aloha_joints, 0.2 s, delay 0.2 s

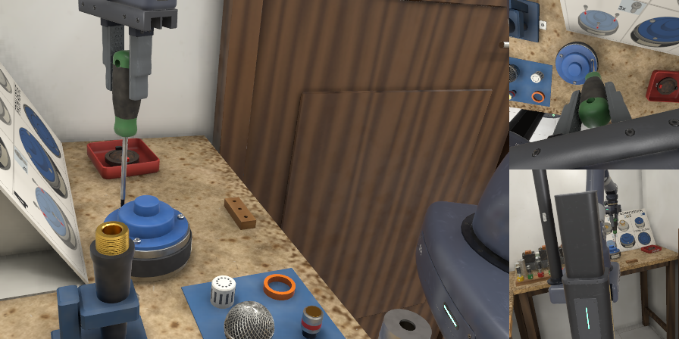R joints 8 36 74 -1 70 -61, 551 -69 219, 1 -1 -100, 81 -59 1, 32. Torso joints 518. Camera 401 496 392, -1 -91 -42, -99 -3 11
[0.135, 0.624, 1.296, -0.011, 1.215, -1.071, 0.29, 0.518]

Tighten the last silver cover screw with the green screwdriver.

[0.124, 0.618, 1.310, -0.006, 1.214, -0.129, 0.20, 0.518]
